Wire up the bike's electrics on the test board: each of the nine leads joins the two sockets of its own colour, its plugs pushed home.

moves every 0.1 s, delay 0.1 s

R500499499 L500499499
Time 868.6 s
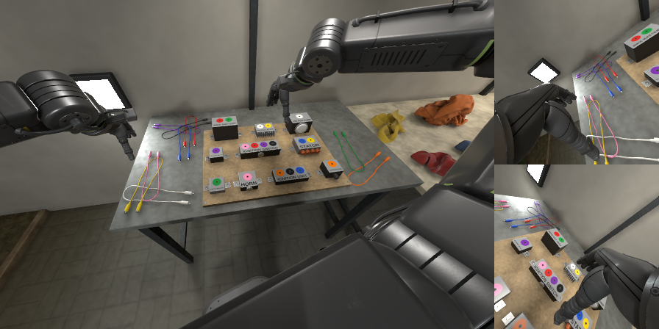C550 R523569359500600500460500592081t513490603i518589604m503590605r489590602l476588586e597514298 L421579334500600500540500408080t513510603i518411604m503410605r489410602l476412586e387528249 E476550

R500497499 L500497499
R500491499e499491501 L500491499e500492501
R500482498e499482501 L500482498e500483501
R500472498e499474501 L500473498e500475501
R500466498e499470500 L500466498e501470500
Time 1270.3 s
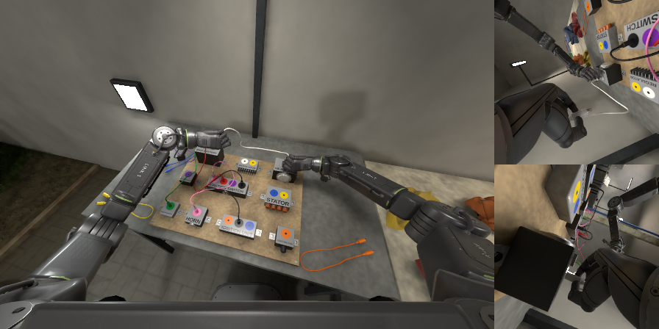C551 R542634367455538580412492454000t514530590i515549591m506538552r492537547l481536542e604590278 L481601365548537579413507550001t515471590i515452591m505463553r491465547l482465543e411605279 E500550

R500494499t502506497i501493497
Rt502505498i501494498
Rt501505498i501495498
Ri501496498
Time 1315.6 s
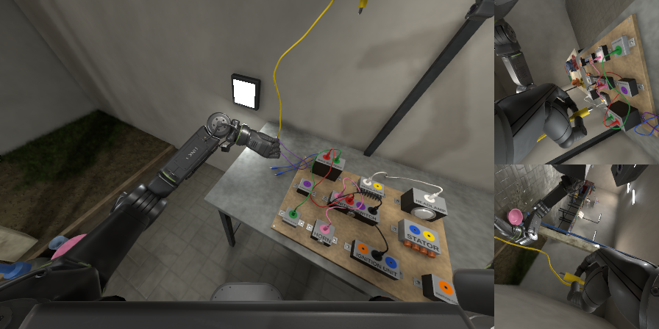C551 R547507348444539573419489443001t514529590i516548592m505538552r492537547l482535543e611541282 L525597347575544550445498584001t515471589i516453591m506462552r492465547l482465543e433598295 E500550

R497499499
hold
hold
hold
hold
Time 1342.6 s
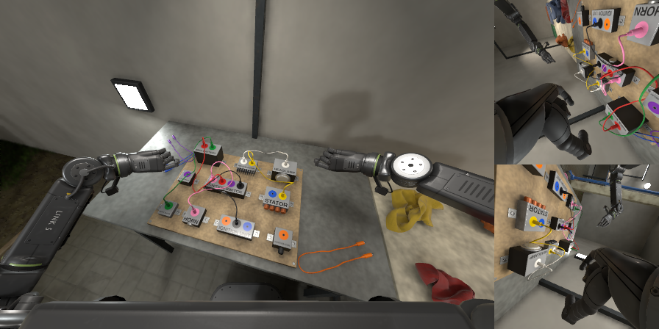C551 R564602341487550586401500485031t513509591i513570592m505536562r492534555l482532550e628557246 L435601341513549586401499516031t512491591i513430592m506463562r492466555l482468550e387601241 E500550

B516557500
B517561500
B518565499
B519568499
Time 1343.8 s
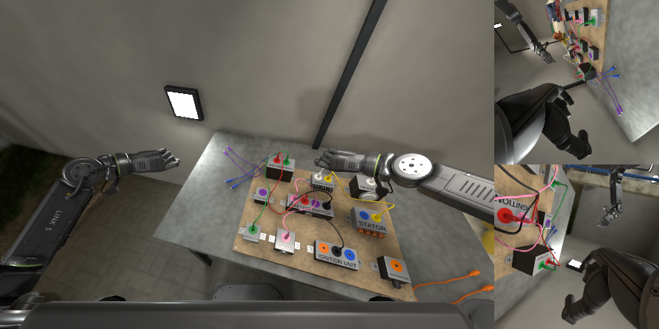C551 R565601340487550586401500485031t513509591i513570592m505536562r492534555l482532550e629557246 L436601340513550586401500516031t512491591i513430592m506463562r492466555l482468550e388601241 E500550

B515554499
B513548500
B511542500
B510535500
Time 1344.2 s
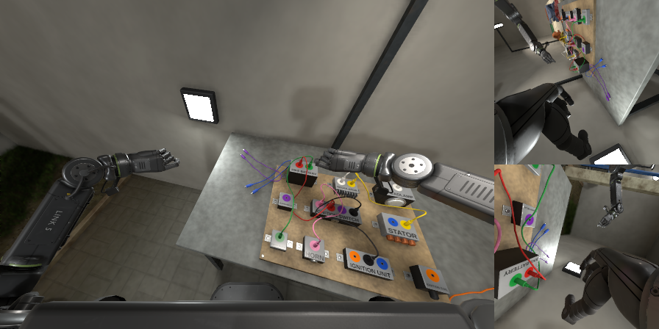C551 R565601340487550586401500485031t513509591i513570592m505536562r492534555l482532550e630557245 L436602340514550586401500516031t512491591i513430592m506463562r492466555l482468550e388601241 E500550

B508528500
B506521500
B503513500
B502506500
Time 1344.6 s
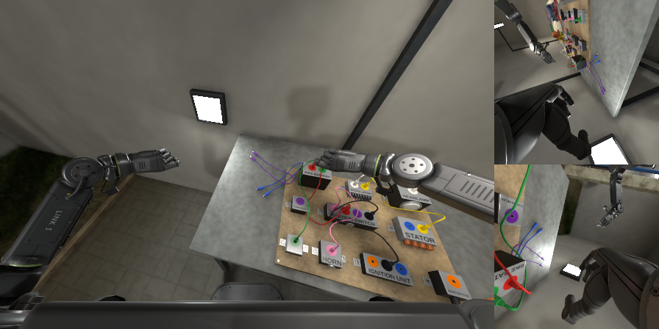C551 R565601340487550586401500485031t513509591i513570592m505536562r492534555l482532550e630557245 L436601340514549586401500516031t512491591i513430592m506463562r492466555l482468550e388601241 E500550

hold
hold
hold
hold
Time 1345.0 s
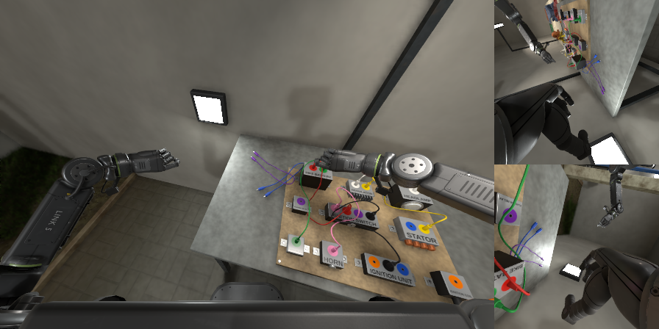C551 R565601340487550586401500485031t513509591i513570592m505536562r492534555l482532550e628557246 L435601341513549586401499516031t512491591i513430592m506463562r492466555l482468550e387601241 E500550

hold
hold
hold
hold
R499498500498502500500t501505500i501494500
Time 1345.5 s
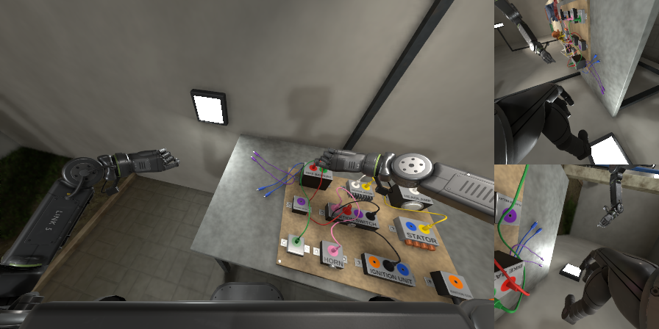C551 R565601340487550586401500485031t513509591i513570592m505536562r492534555l482532550e629557246 L435601341513549586401500516031t512491591i513430592m506463562r492466555l482468550e387601241 E500550

R497497501497505499500t501511500i501489500
R494497502494509499500i501489500
R492498503492513499500t501510499i501488499
R491499505490517500500i501495499
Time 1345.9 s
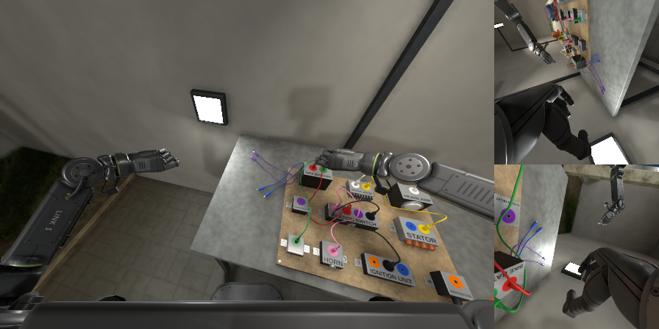C551 R564601341493554584400500491017t514519591i514560592m505536562r492534555l482532550e628557248 L435601341513549586401500516031t512491591i513430592m506463562r492466555l482468550e387601241 E500550

R489499507488520501500t501504500i501495500
R488500509488522502500t500503500
R487500511488523502500t500497499i501495499l501501499
R487501512488524503500t500498500i500499500l501500500
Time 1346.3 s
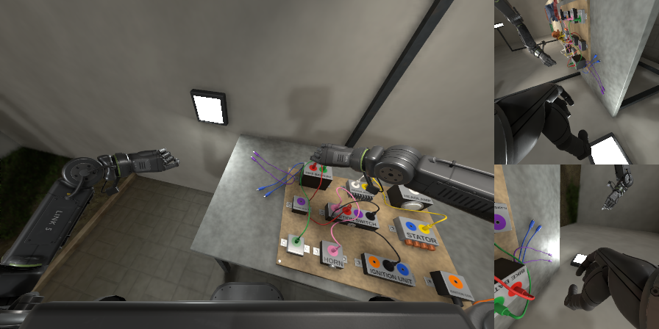C551 R561602343510565575401500513008t514525591i515554592m505536562r492534555l482532550e627559254 L435601341513549586401500516031t512491591i513430592m506463562r492466555l482468550e387601241 E500550

R486501513488523504500t500500499i500499500
R485503512488523505500t501507498i501494498m500500499r500500499l500500499
R485504512488522505500t500501500i499501500m500500501r499500500l499500500
R484504513488522506500t500501501
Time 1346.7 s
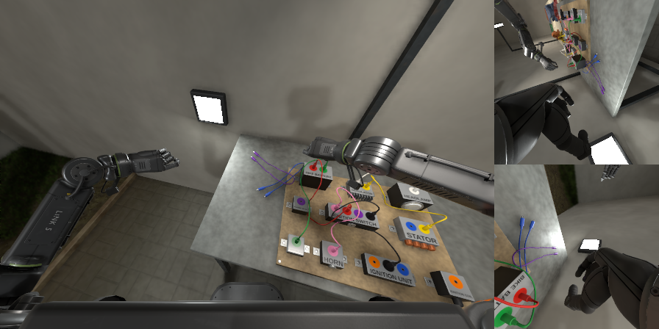C551 R557603347524576561407499538004t515526589i516549591m505536561r492534555l482533550e623562265 L435601340513549586401500516031t512491591i513430592m506463562r492466555l482468550e387601241 E500550

R484505514488522506500i499504501r500500501l500500501
R483506514489522507500e479506535
R483507514489522508500e478507533
R484507514490522509500
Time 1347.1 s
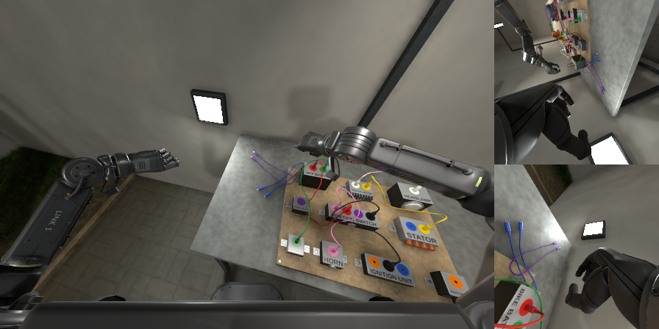C551 R552606351532585543420500560006t514525591i515553591m505536563r492534556l482533550e616565277 L435601340513549586401500516031t512491591i513430592m506463562r492466555l482468550e387601241 E500550

R484507514491522510500
R484508514491522510500
R484509514492522510500
R483510514493522511500
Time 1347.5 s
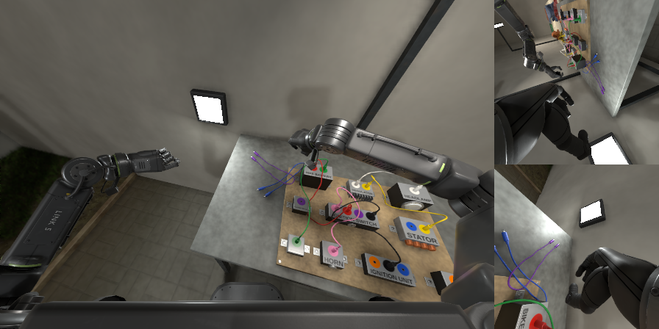C551 R546608356530592524438500578007t514525591i515553591m505536563r492534556l482533550e609568285 L435601340513549586401500516031t512491591i513430592m506463562r492466555l482468550e387601241 E500550

R483510515493521511500
R484511515494521512500
R485512514495521512500
R485513514496522512500
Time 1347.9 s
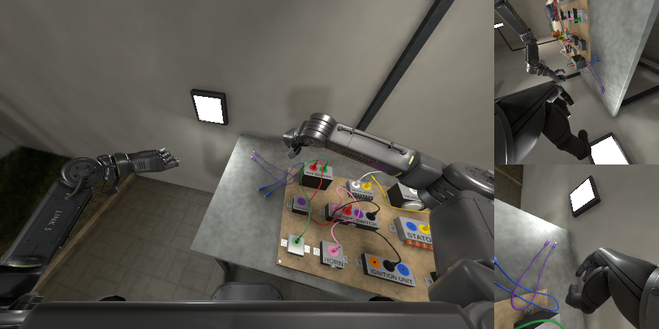C551 R541612361522597510459500591007t514525591i515553591m505536563r492534556l482533550e601572291 L436601340513549586401500516031t512491591i513430592m506463562r492466555l482468550e388601241 E500550

R485513514497522513500
R485514514497522513500
R485515514498522513500e480512509
R485516513499522513500e480512508
